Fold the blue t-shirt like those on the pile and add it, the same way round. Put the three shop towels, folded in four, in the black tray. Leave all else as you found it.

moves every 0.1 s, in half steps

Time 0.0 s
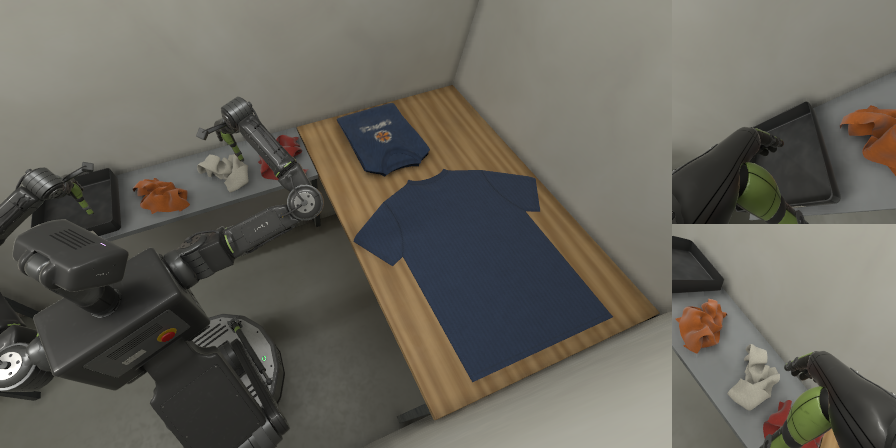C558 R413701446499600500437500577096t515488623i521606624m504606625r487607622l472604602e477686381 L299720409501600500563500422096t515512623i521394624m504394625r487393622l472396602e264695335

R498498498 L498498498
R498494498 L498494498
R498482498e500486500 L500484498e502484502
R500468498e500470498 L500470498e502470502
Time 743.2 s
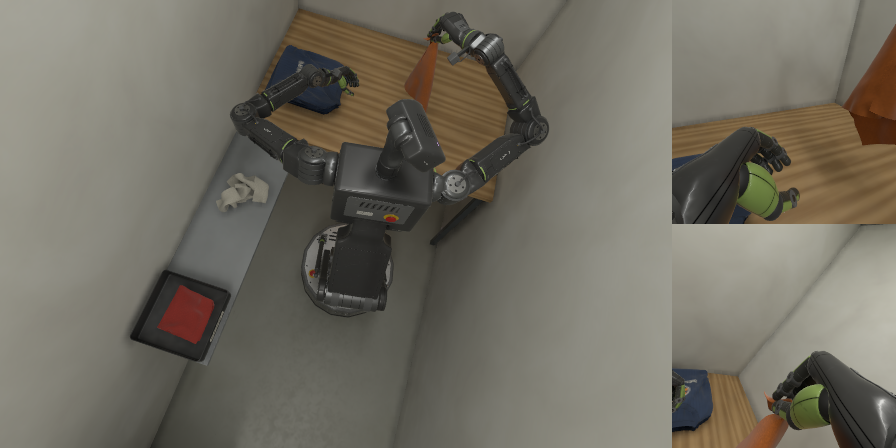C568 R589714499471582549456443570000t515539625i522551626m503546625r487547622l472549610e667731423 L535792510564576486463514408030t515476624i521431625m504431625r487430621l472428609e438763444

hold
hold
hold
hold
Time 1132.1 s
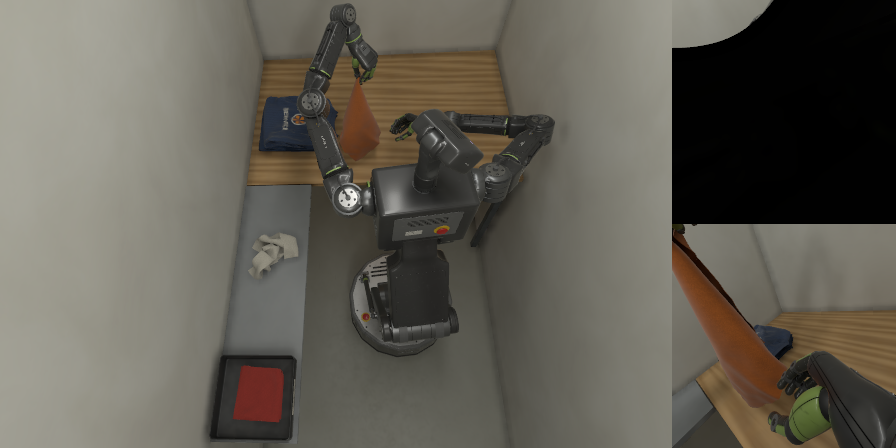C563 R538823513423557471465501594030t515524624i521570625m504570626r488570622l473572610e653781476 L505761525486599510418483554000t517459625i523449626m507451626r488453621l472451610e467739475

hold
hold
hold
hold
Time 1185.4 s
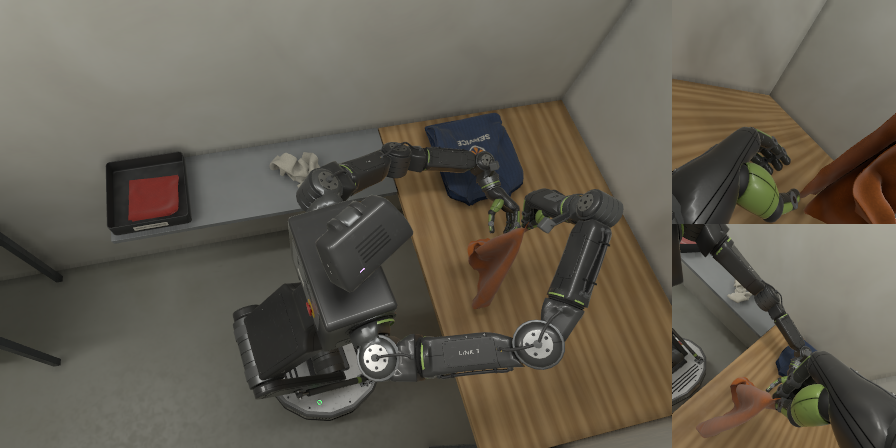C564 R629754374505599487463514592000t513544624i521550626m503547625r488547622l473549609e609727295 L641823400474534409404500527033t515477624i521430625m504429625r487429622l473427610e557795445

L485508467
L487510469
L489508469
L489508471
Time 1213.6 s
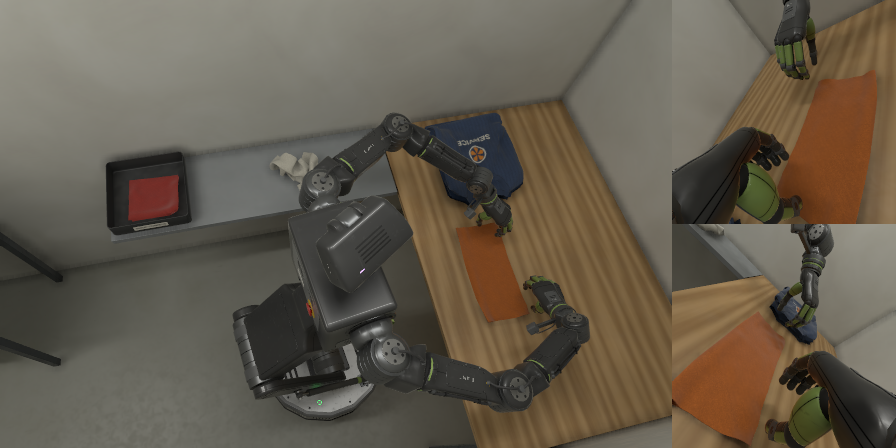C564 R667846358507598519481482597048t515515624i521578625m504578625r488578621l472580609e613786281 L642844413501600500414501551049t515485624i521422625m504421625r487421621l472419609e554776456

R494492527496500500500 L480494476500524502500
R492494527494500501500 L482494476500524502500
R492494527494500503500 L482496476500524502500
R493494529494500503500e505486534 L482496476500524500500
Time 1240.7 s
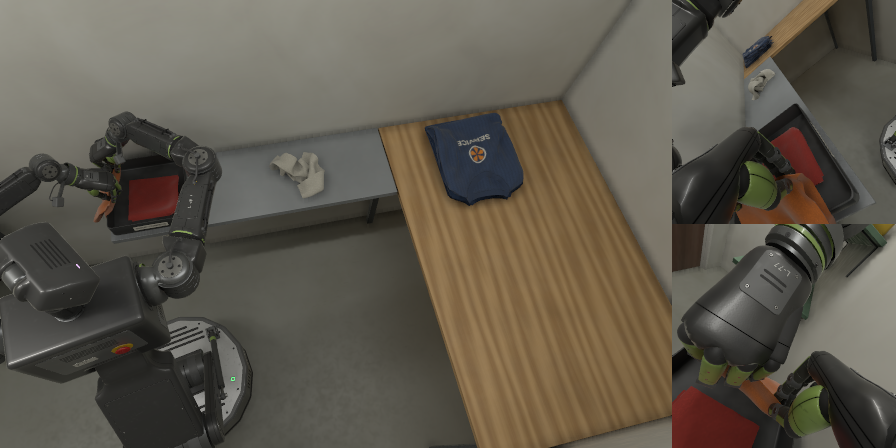C564 R334835454500600500401500484000t520533624i521548625m506545624r487547622l472549610e423779423 L341835428500600500403500474000t511462624i521450625m504448627r487453622l472451610e269783366

R531508507 L532510501
R531508507 L530510501
R531508505 L530512501
R531510505 L530512501
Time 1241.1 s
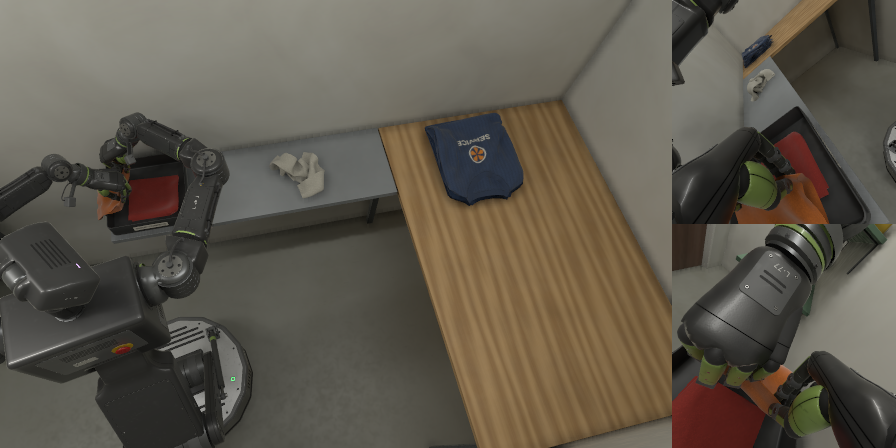C564 R340837455500600500401500484000t520533624i521548625m506545624r487547622l472549610e428780423 L346837429500600500403500474000t511462624i521450625m504448627r487453622l472451610e274785369

R531512505 L530512499
R531512505 L528514499
R527510506 L528514499
R525510506e512504497 L524512500
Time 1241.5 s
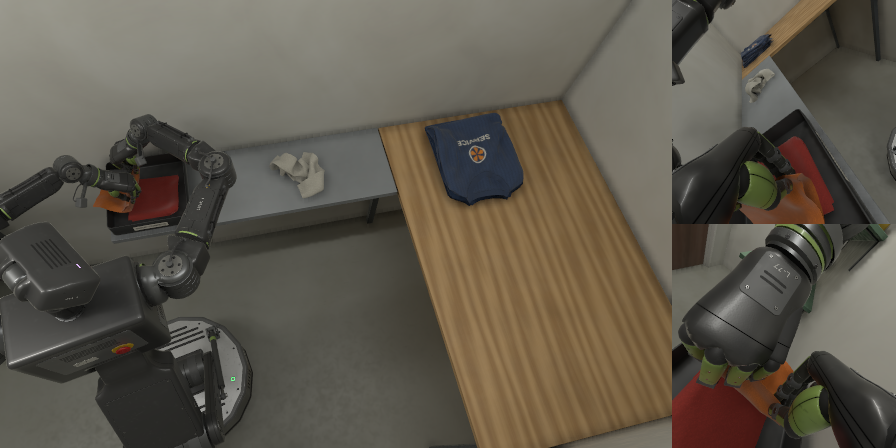C564 R347841457500600500401500484000t520533624i521548625m506545624r487547622l472549610e432782422 L353840430500600500403500474000t511462624i521450625m504448627r487453622l472451610e278787371

R518508504e510498497 L520508498
R514504503 L514506497
L508504495
hold
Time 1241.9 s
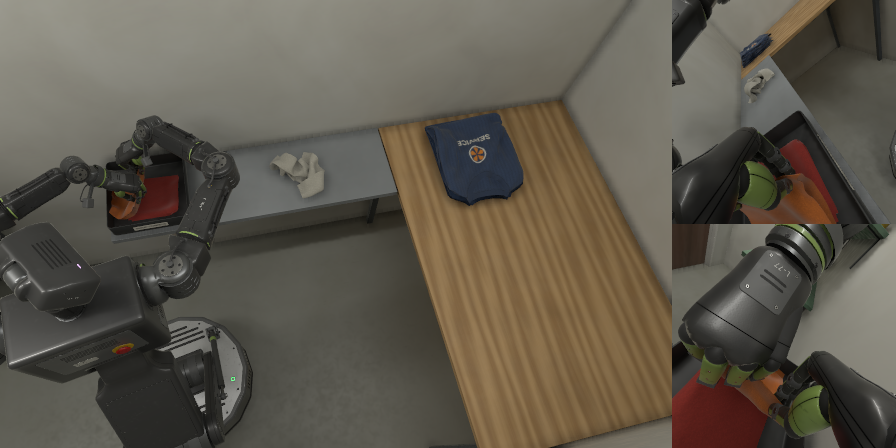C564 R350842457500600500401500484000t520533624i521548625m506545624r487547622l472549610e434782422 L356842431500600500403500474000t511462624i521450625m504448627r487453622l472451610e281788372

hold
R504500500 L503502494
R508502501 L508504495
R512504503 L512506497e511496505
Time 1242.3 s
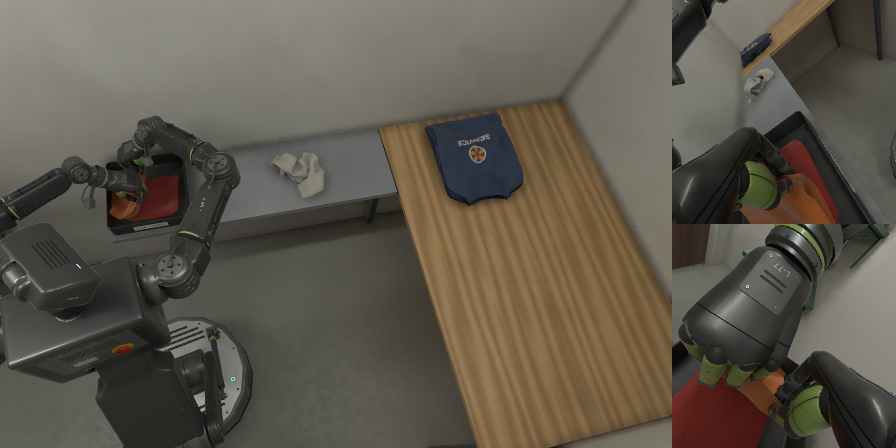C564 R351843458500600500401500484000t520533624i521548625m506545624r487547622l472549610e434782421 L357843431500600500403500474000t511462624i521450625m504448627r487453622l472451610e282788372

R514504503 L516506497e512498505
R516506505 L518506496
R518506504 L518510496
R518508504 L518512496
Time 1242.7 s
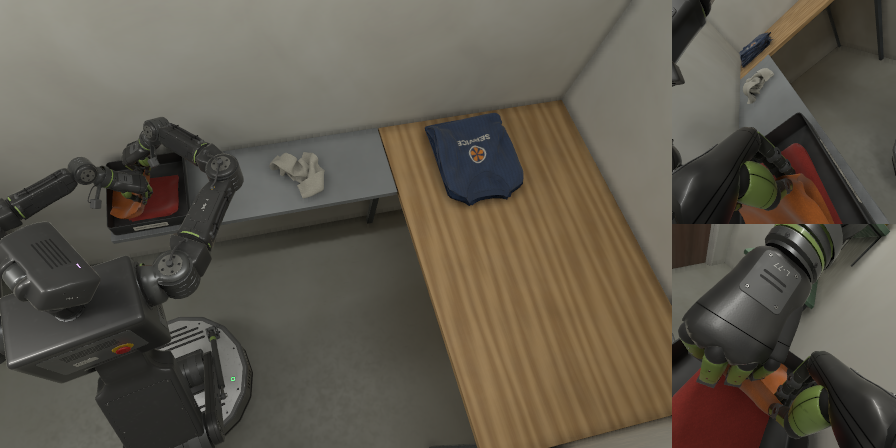C564 R354845458500600500401500484000t520533624i521548625m506545624r487547622l472549610e436783421 L360845432500600500403500474000t511462624i521450625m504448627r487452622l472451610e284788374

R518508504 L518512496
R518508504500502502500 L518510496
R518508504 L518512496
R516508505 L518512496
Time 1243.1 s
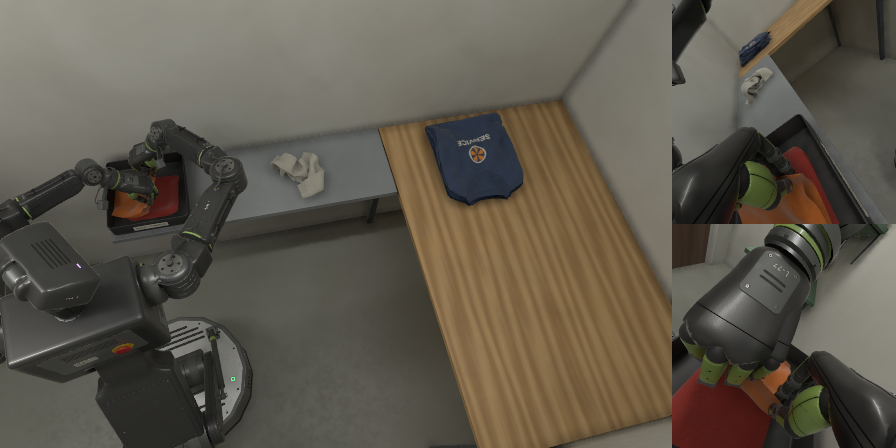C564 R358848459500600499401499484000t520533624i521548625m506545624r487547622l472549610e439785420 L364848433500600500403500474000t511462624i521450625m504448627r487452622l472451610e288790375

R516508505 L518512496
R516510505 L518512496
R516510505 L518512496
R516510505 L518512496
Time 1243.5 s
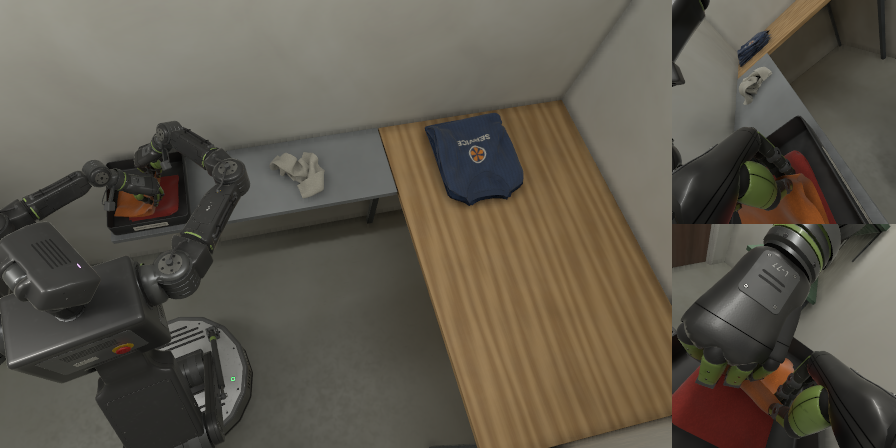C564 R361851460500600499401499484000t520533624i521548625m506545624r487547622l472549610e441786419 L367850433500600500403500474000t511462624i521450625m504448627r487452622l472451610e291792376

R516510505 L516514497
R516510505 L516514497
R516510505 L516514497
R516510505 L516514497
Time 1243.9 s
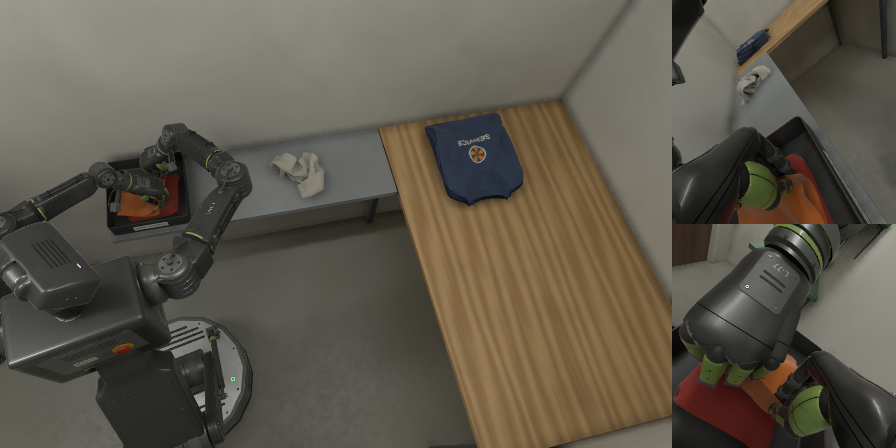C564 R365854461500600499401500484000t520533624i521548625m506545624r487547622l472549610e442788418 L371854434500600500403500474000t511462624i521450625m504448627r487452622l472451610e295794376

R514510505 L516514497
R512510505 L516512497
R512508503 L514510497
R510506503 L512508495
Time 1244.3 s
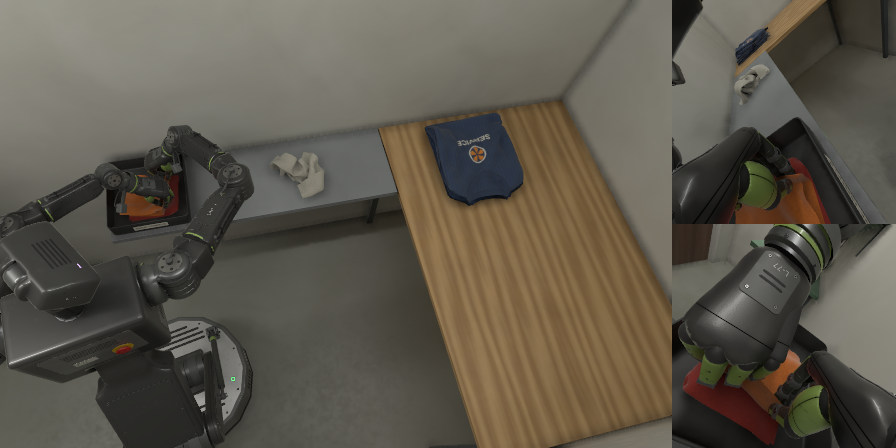C564 R368857461500600499401500484000t520533624i521548625m506545624r487547622l472549610e443789418 L374856435500600500403500474000t511462624i521450625m504448627r487452622l472451610e298795377

R508502503 L508506495
R504500502
L503500494
hold
hold
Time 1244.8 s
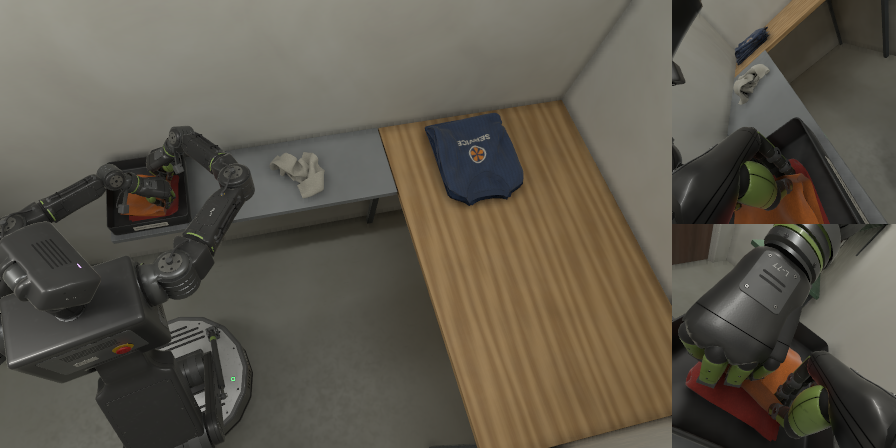C564 R368857461500600499401500484000t520533624i521548625m506545624r487547622l472549610e444790418 L374857435500600500403500474000t511462624i521450625m504448627r487452622l472451610e299796377

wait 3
R502496502 L501500494
R504498504502502500500 L501500494500502500500
R506498503 L501502494
R506500503502504500500 L502502496500502500500
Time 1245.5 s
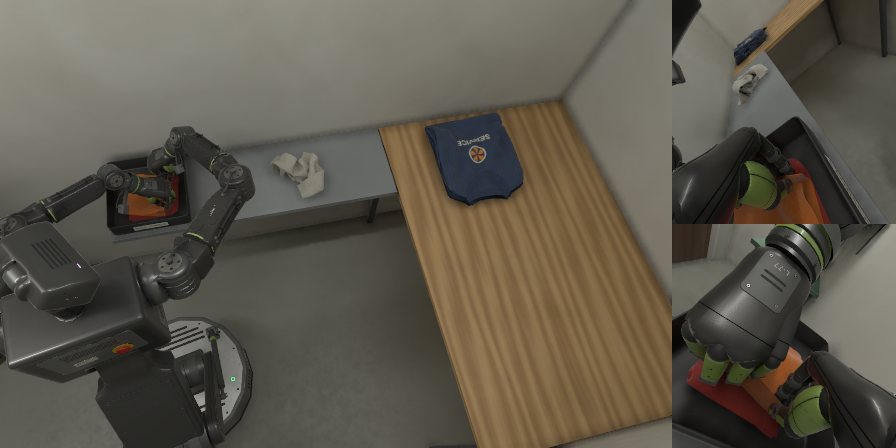C564 R369858462500600500401500485000t520533624i521548625m506545624r487547622l472549610e444790417 L374858435500600500403500475000t511462624i521450625m504448627r487452622l472451610e300796377

R506500503 L502502496500504500500
R506498503 L501502494
R506498503500502500500 L501502494500502500500
R506498503502504500500 L501504494500502500500
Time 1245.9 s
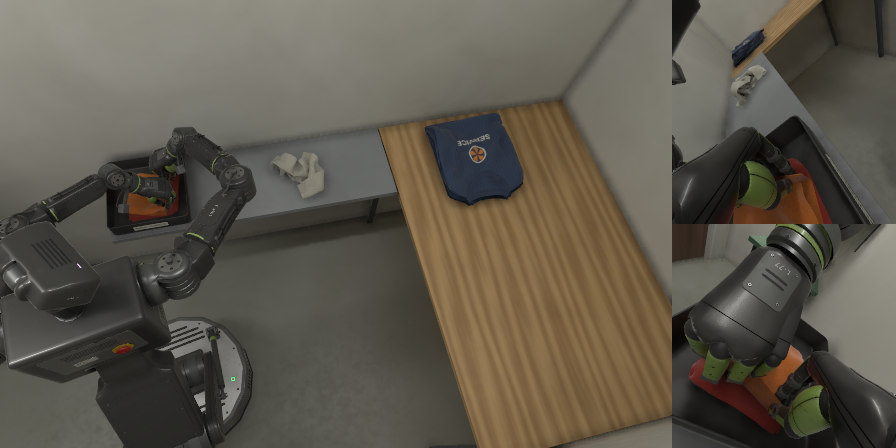C564 R370859462500600500401500487000t520533624i521548625m506545624r487547622l472549610e445790417 L375858435500600501403500478000t511462624i521450625m504448627r487452622l472451610e301797377

R507500505502504500500 L501504494498502500500
L501502494498502500500
R504496504502502500500
L499502494
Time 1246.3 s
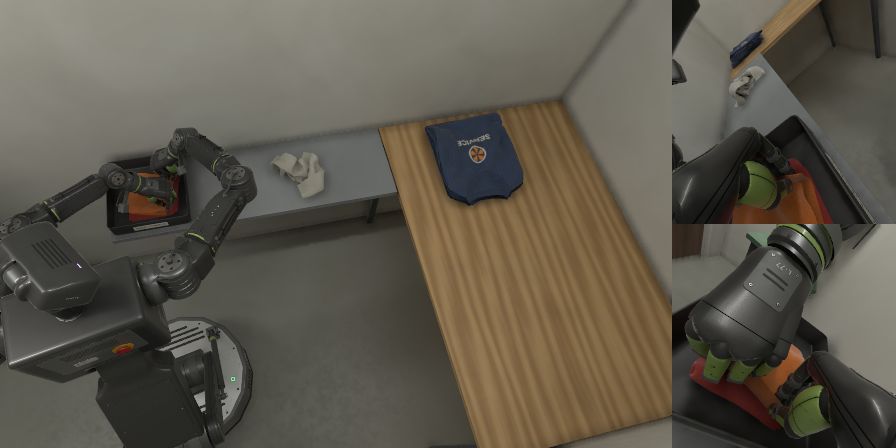C564 R371859463500600500401500489000t520533624i521548625m506545624r487547622l472549610e445791417 L375859436500600500402500479000t511462624i521450625m504448627r487452622l472451610e302798377

R502496504
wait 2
L501500492
R500494500502498500500 L503500492500498500500
R500494500502496500500 L505500491500496500500
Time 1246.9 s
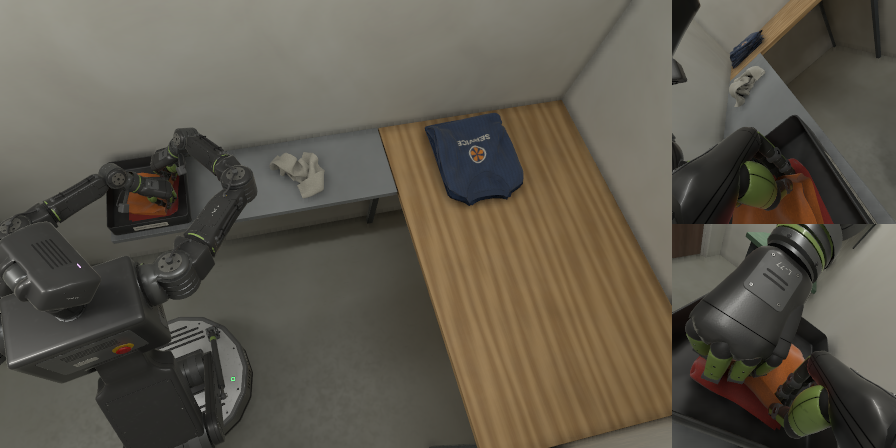C564 R371859463500600500401500489000t520533624i521548625m506545624r487547622l472549610e445791417 L375859436500600500402500479000t511462624i521450625m504448627r487452622l472451610e302798377

R498494500500494500500 L505500491498494500500e502494502
R498496498500494500500 L507500493498492500500e502494500
R498496498502494500500 L509500493500492498500e502496502
R498494496502494500500 L509500491500494498500e502498502
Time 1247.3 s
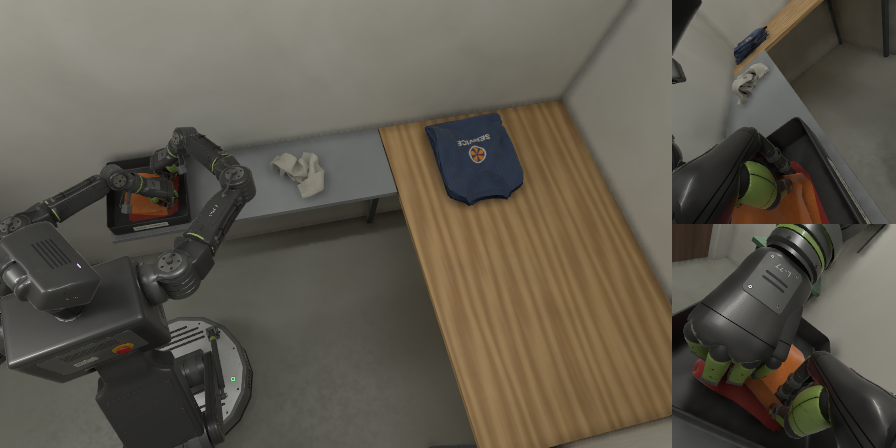C564 R371859462500600500401500484000t520533624i521548625m506545624r487547622l472549610e444791417 L376859436500600500403500474000t511462624i521450625m504448627r487452622l472451610e302796377

R498494496500494500500 L507500491498494500500e504500500
L505498493
R500496498500496500500 L505498493500496500500
hold
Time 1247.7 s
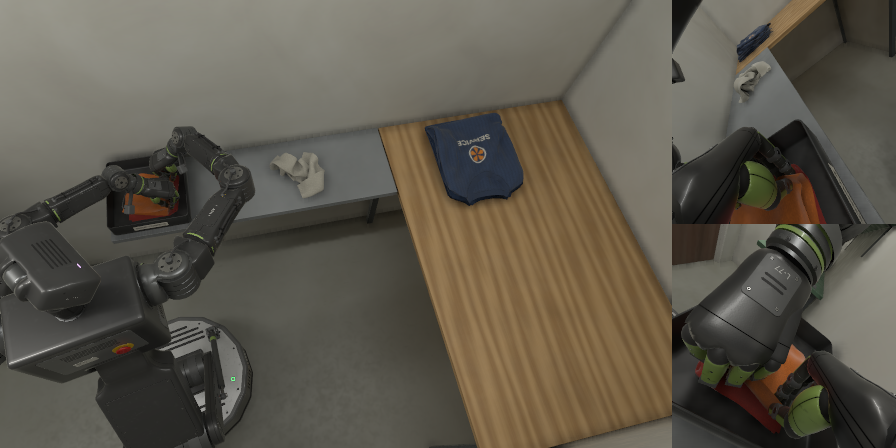C564 R371859462500600500402500481000t520533624i521548625m506545624r487547622l472549610e444791417 L377859435500600500404500471000t511462624i521450625m504448627r487452622l472451610e302796377

R498494498
hold
hold
L500498496500500500500
hold
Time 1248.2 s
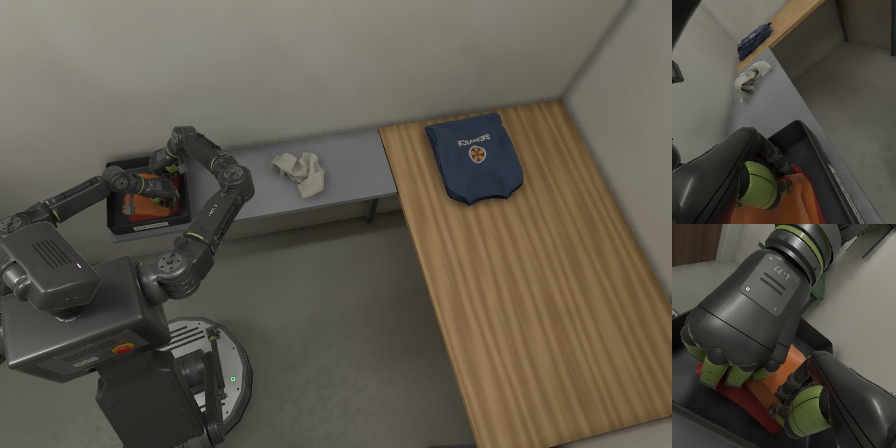C564 R370859462500600500402500480000t520533624i521548625m506545624r487547622l472549610e444791417 L377859435500600500404500470000t511462624i521450625m504448627r487453622l472451610e302796377

L500498496
hold
Rt500532486
Rt499526489i498486493m498496497r500503500l499503500 Lt507473488i499514494m501509495r501500499l499497500
Rt497510497i500502499m498507500r499511501l499511501 Lt505491497i500499499m500497498r500490500l499489501
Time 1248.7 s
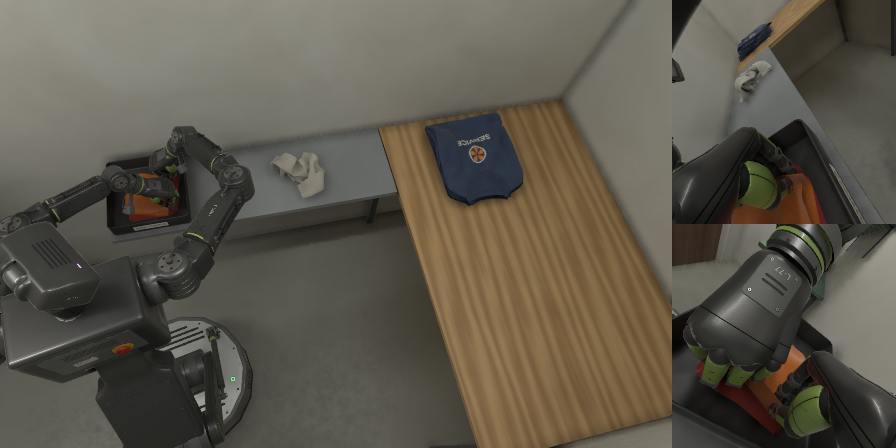C564 R370859462500600500402500480000t520534624i522549625m505546624r487549622l472551610e443791417 L377859436500600500404500470000t512462624i526451625m504448627r488451622l472449610e302796377

Rt495497500i499514501m498521503r500514500l499517500 Lt504507500i499486501m500491498r499484501l500483500
R500496498t495493501i499516500m500516501r500515500l500513500 Lt503512501i495488500m500489499r500484500l500486500
Rt496490501i499515499m500515499r501510499l501506499 Lt503515502i497485500m500488500r501489499l501495499
Rt499495501i500507500m500505499l501504499 Lt501507501i499492500m500493501r501495499l500496499
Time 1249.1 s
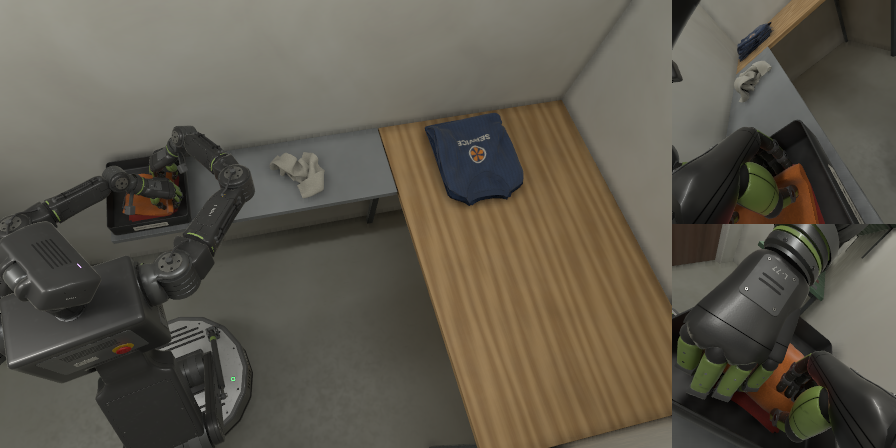C564 R371859462500600500402500480024t515528624i521567625m504567625r488566621l472566609e444791417 L377859435500600500404500470024t515473625i521435625m504434625r488434621l472435609e302796377

Ri500501500m500502500r500502500 Lt500501500i500496500m500498500
Ll500497500
Rm500499500 Li500501500
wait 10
R496498498
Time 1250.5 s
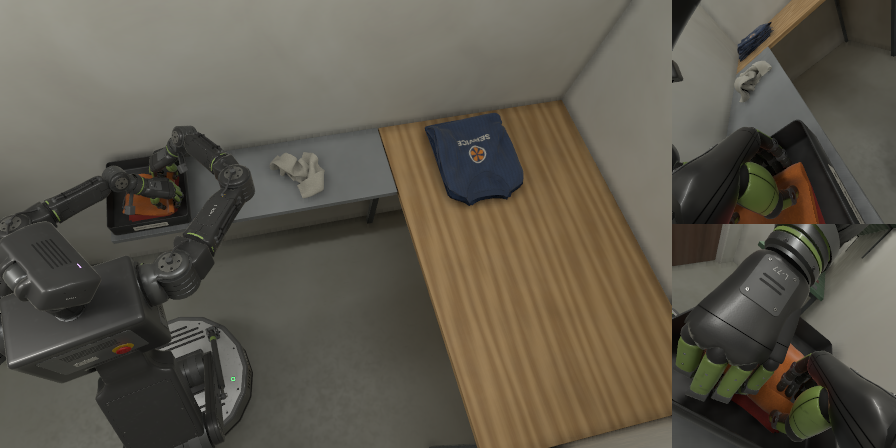C564 R371859462500600500402500480025t515527625i521566625m504567625r487567622l472568609e444791417 L377859435500600500404500470025t515473624i521434626m504434625r488433621l473431609e302796377

hold
hold
hold
R500492496 L502494496
R500486496 L501488494
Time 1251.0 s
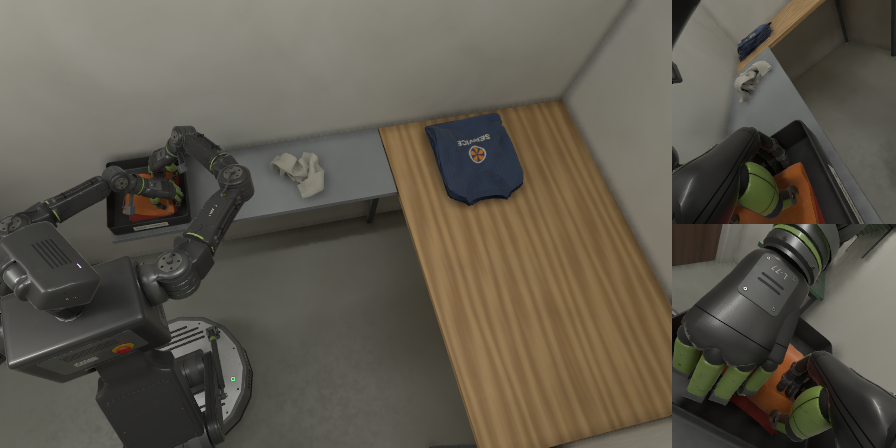C564 R370859462500600500402500480025t515527625i521566625m504567625r487567622l472568609e443791418 L377859435500600500404500470025t515473624i521434626m504434625r488433621l473431609e302796377

R500480498 L502480496
R498476498 L498476498
R498472496 L500474496
R500472496 L500474496
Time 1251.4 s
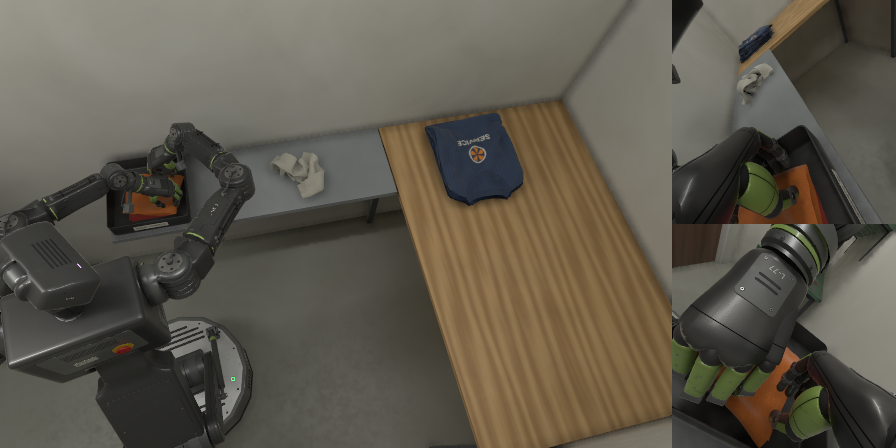C564 R370855462500600500402500480025t515527625i521566625m504567625r487567622l472568609e444789418 L378855435500600500404500470025t515473624i521434626m504434625r488433621l473431609e301794378

R500472498 L498472498
R498474498 L498472498
R498474496 L498474496
R500474496 L500474496
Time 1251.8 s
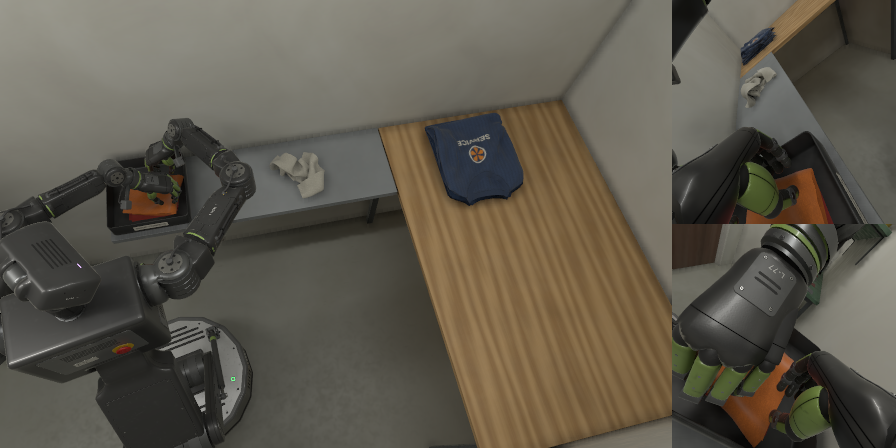C564 R370849462500600500402500480025t515527625i521566625m504567625r487567622l472568609e445787418 L378850435500600500404500471025t515473624i521434626m504434625r488433621l473431609e300791378

R500472498 L500472498
R500474498 L500474498
R500480496 L498480496
R500484496 L498486496
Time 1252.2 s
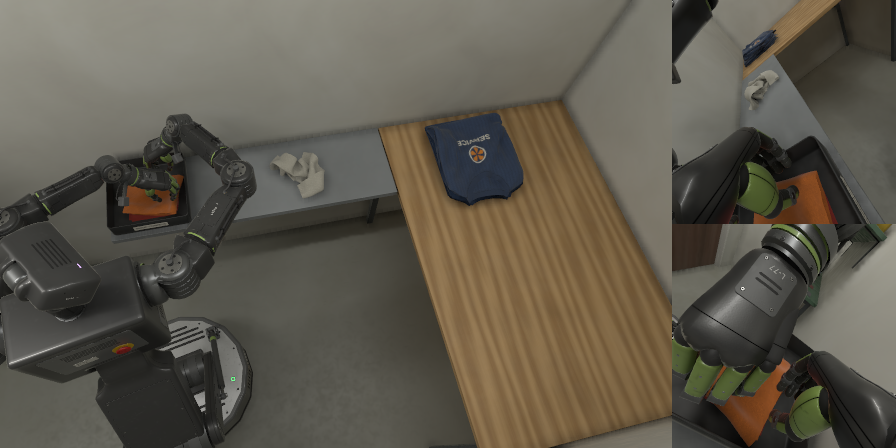C564 R370844462500600500402500480025t515527625i521566625m504567625r487567622l472568609e446785418 L378845435500600500404500470025t515473624i521434626m504434625r488433621l473431609e299789378

L500490498
hold
hold
hold
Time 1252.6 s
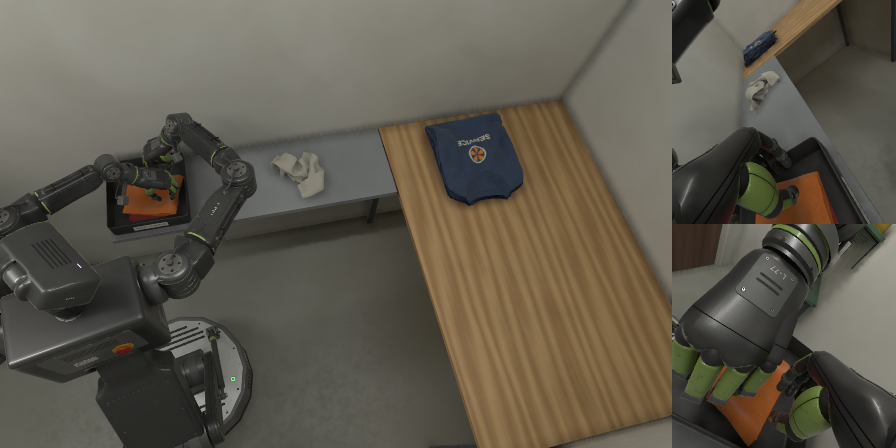C564 R370843462500600500402500480025t515527625i521566625m504567625r487567622l472568609e446785417 L378844435500600500404500470025t515473624i521434626m504434625r488433621l473431609e299788378

B500499498
B501494491
B502488480
B503481469
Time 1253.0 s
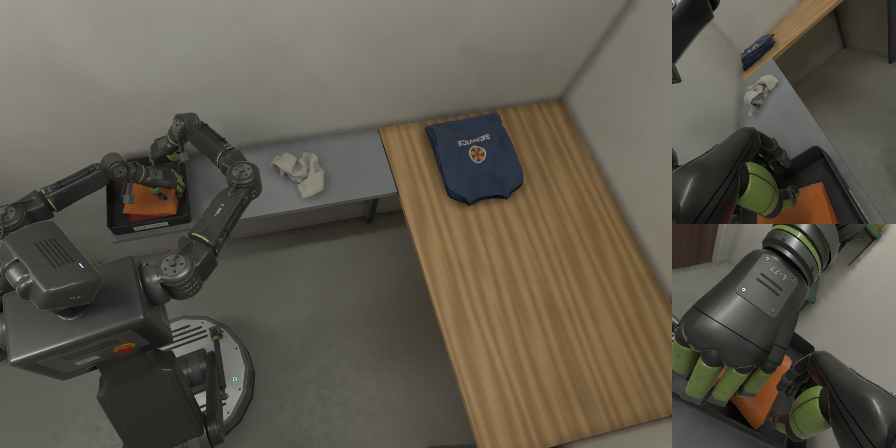C564 R378843463501600500401501484025t515527625i521566625m504567625r487567622l472568609e451785417 L385844436500600500403500474025t515473624i521434626m504434625r488433621l473431609e304788382

B504475459
B505469450
B506465442
B506461435
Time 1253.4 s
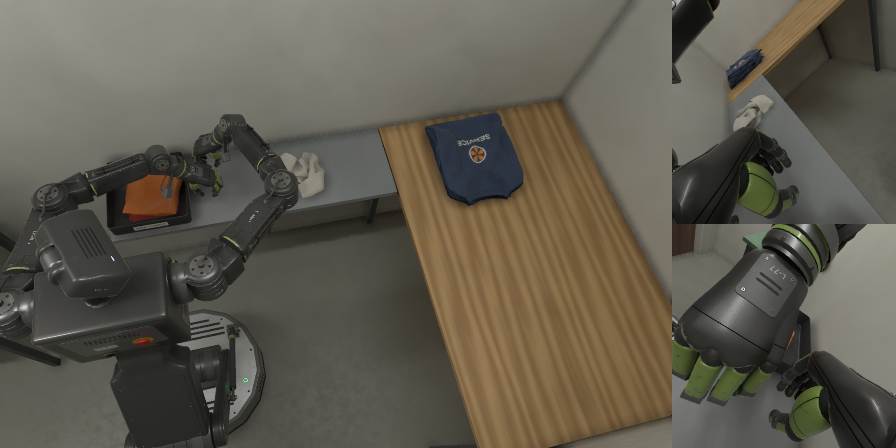C564 R414843467500600500400500500025t515527625i521566625m504567625r487567622l472568609e476785410 L417844440500600500401500490025t515473624i521434626m504434625r488433621l473431609e325788397

B506457429
B506454425
B506452422
B506451420
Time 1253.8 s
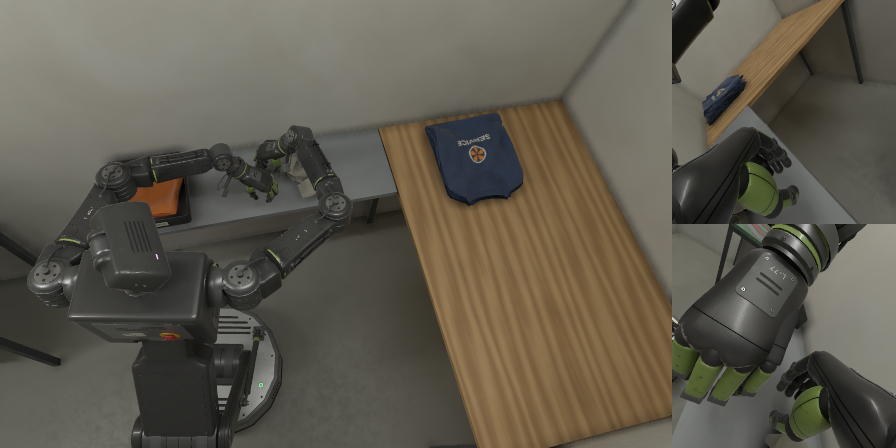C564 R466843463500600500403500523025t515527625i521566625m504567625r487567622l472568609e512785394 L462844435500600500401500513025t515473624i521434626m504434625r488433621l473431609e362788414

B506451419
B506452421
B506453424
B506456428
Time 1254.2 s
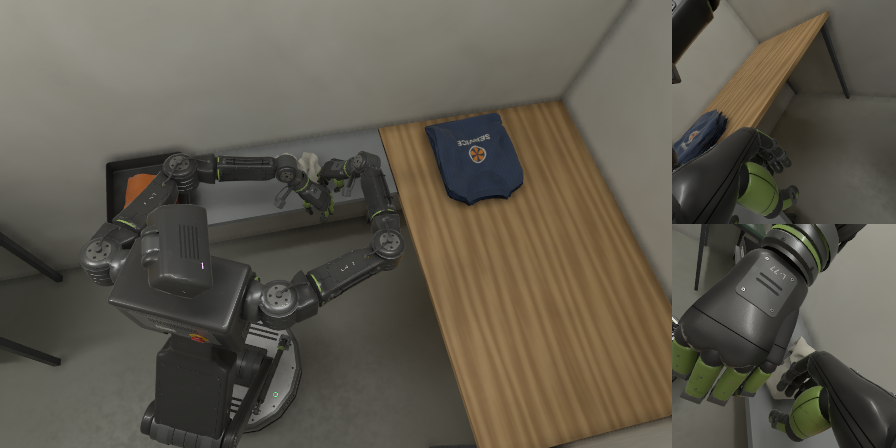C564 R517843446500600500411500545025t515527625i521566625m504567625r487567622l472568609e546785367 L506844420500600500407500536025t515473624i521434626m504434625r488433621l473431609e404788423

B506460433
B505464440
B505468447
B504473456
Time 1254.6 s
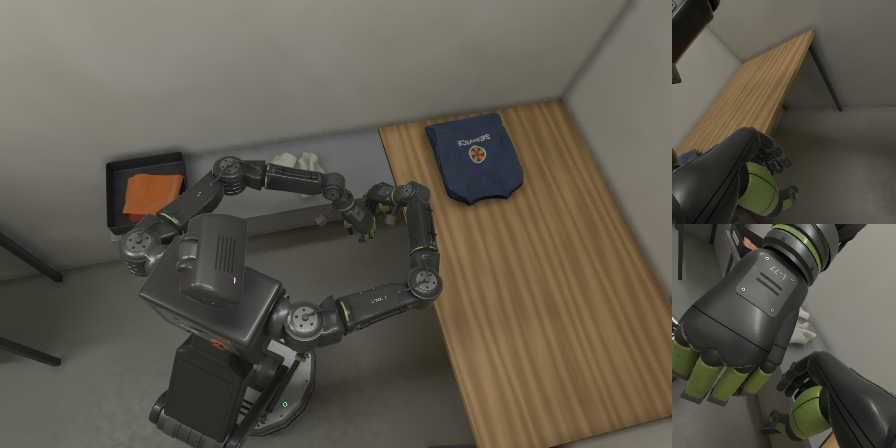C564 R547843428500600500419500558025t515527625i521566625m504566625r487567622l472568609e567785342 L533844404500600500413500550025t515473624i521434626m504434625r488433621l473431609e438788423

B503479466
B503486477
B502492487
hold
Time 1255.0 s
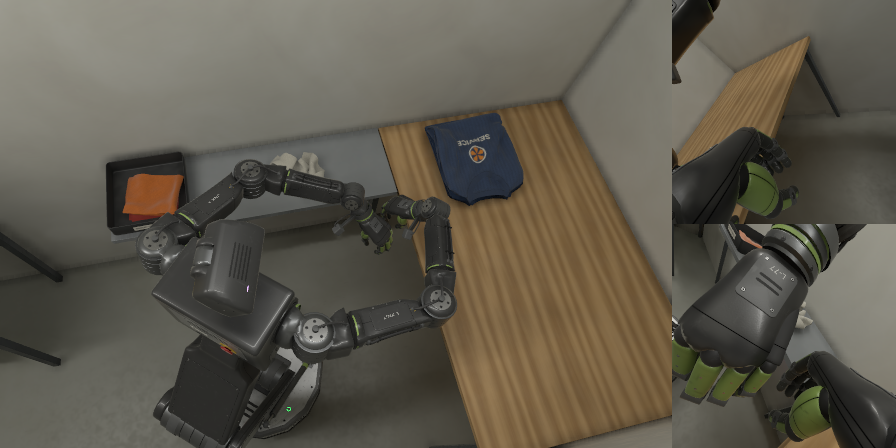C564 R562843417500600500424500565025t515527625i521566625m504566625r487567622l472568609e574785331 L545844395500600500417500556025t515473624i521434626m504434625r488433621l473431609e452788421

hold
hold
hold
hold
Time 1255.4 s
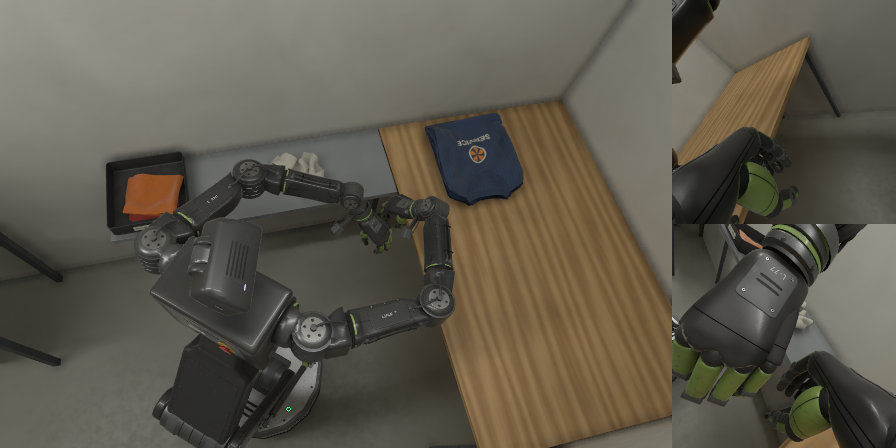C564 R561843418500600500424500564025t515527625i521566625m504566625r487567622l472568609e574785331 L545844395500600500417500556025t515473624i521434626m504434625r488433621l473431609e452788421

R498498498 L486494501500496500500t500508500i500492500m500492500r500492500l500492500
L470490507500492500500
L457488514500490500500
R496496500 L449486517500488500500
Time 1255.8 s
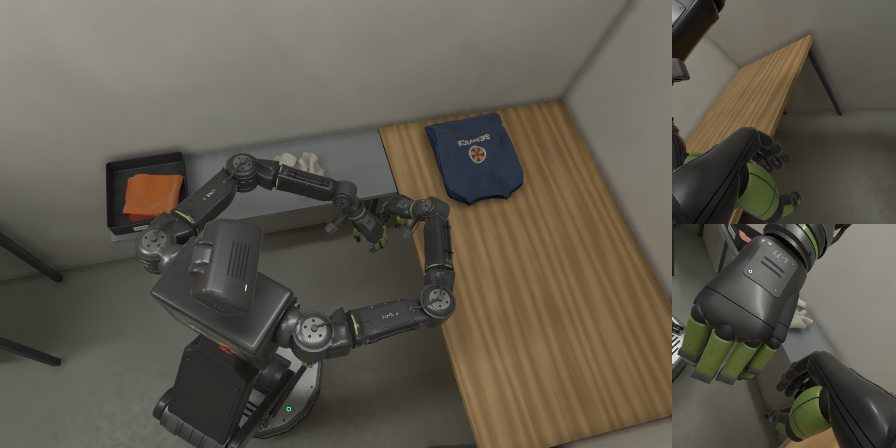C564 R561843418500600500424500565025t515527625i521566625m504566625r487567622l472568609e574785331 L539842397500600500414500551040t515480624i521426626m504426625r488425621l473423609e447787425

L444484519500486500500
L442486521500484500500
L440490526500482500500e443478531
L442492529500480498500
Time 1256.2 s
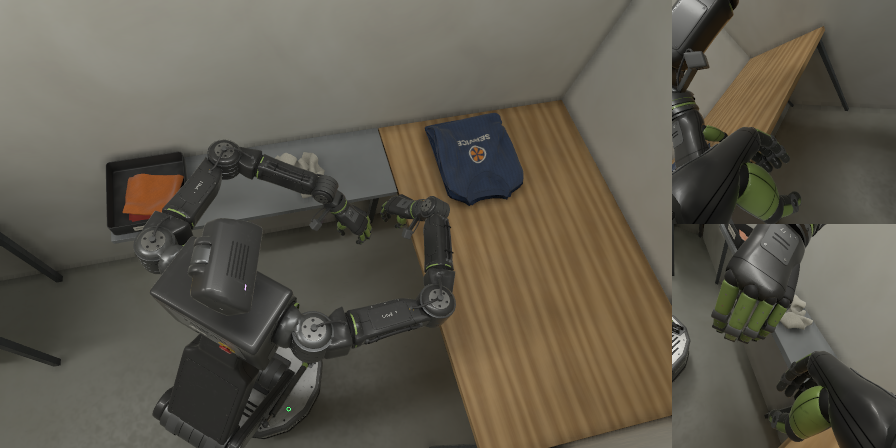C564 R561843418500600500424500564025t515527625i521566625m504566625r487567622l472568609e574785331 L527840402500600500408500540040t515481624i521426626m504426625r488425621l473423609e434783433

L445496531500480498500
L445498533500480496500
L445498537500480496500
L445498541498480496500
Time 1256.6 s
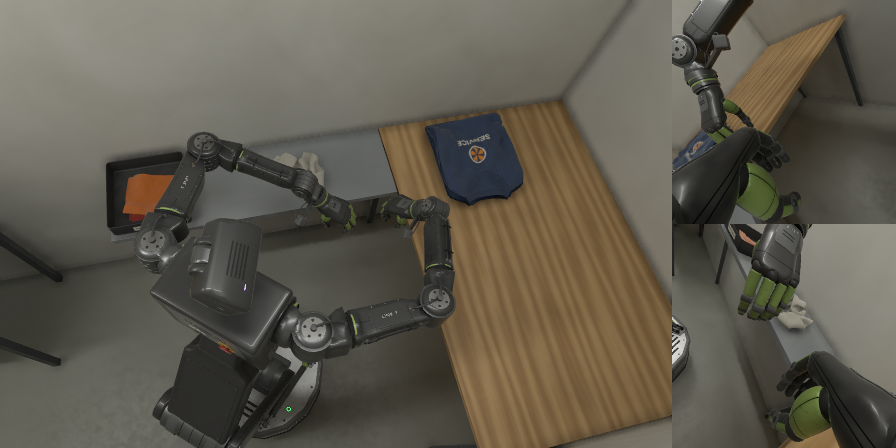C564 R561843418500600500424500564025t515527625i521566625m504566625r487567622l472568609e574785331 L516840410503600500403503525040t515481624i521426626m504426625r488425621l473423609e420781437

L448498543498480496500e439496512
L448498543500478496500e437492510
L450498545500478496500
L450498545500480496500
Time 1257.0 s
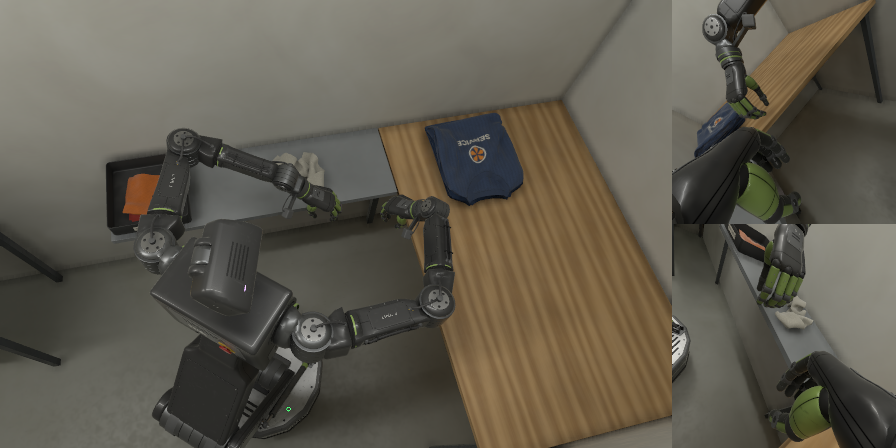C564 R561843417500600500424500565025t515527625i521566625m504566625r487567622l472568609e574786330 L506840419506600500401506511040t515481624i521426626m504426625r488425621l473423609e406780440

L450496547500480496500
L450500547500480496500
L452500545500478496500
L452500543500478496500
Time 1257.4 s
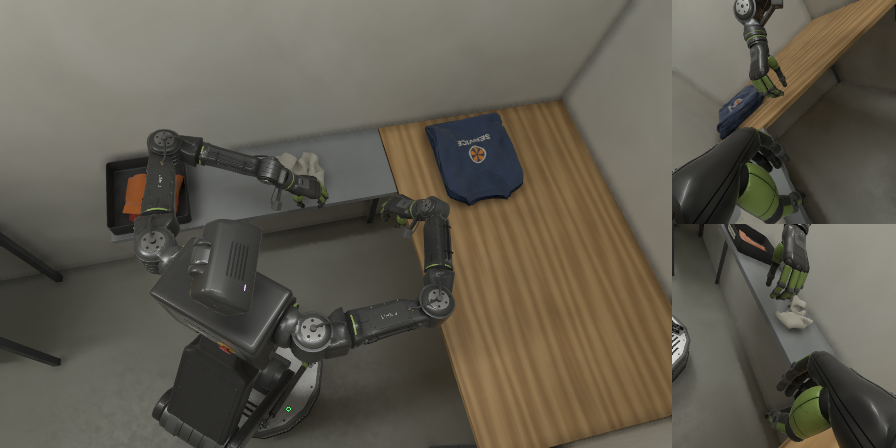C564 R561843418500600500424500565025t515527625i521566625m504566625r487567622l472568609e574785330 L495840430510600501401510493040t515481624i521426626m504426625r488425621l473423609e393781439

L452500545500480496500
L452502543501482494500e449502489
L452508543501482494500e449504487
L454514542501484494500e455508486
